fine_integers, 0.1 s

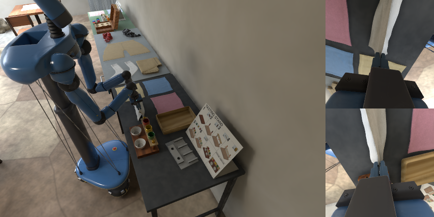R 422 31 936, 14 4 -99, 96 23 15, 7. L 383 198 935, 14 3 -99, -96 -23 -15, 5. Base. Camera 516 -1163 2015, 6 73 -68, 99 -11 -3
42233,3141,93571,18929,23887,1769,683,38308,19844,93529,-23676,18771,-1399,487,0,0,0

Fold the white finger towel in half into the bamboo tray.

42522,3108,95037,18779,23699,2171,527,38574,19908,94995,-23449,18591,-1709,443,-11,15,1
